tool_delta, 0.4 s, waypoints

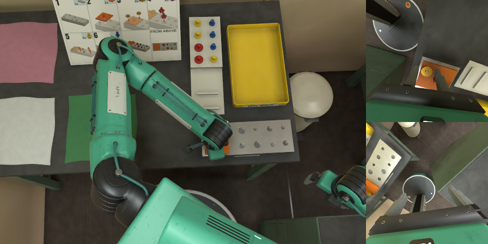R 412 1127 92, 0 100 0, 82 0 -57, 110. L 98 1298 255, -1 100 0, -18 0 98, 42. Base. Camera 2221, 0 97 26, 100 0 0

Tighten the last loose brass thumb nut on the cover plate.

R500500500500500500500 L500500500501501389500 B500500500
